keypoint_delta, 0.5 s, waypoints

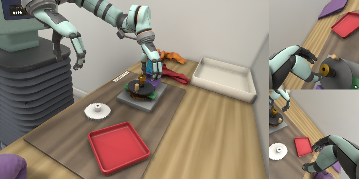R -141 166 378, 0 100 0, 90 0 -44, 47, tips 13 10 105, 18 69 105, 4 69 105. L 79 259 533, 0 100 0, -63 0 78, 36, tips 8 -16 104, 18 -63 106, 3 -64 106. Base. Camera 1141, 6 52 85, 99 -11 0

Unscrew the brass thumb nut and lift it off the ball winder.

R499500499t500500500i500501500m500501500 L489502496496499505502500497t506503501i501500500m500500500 B500500500
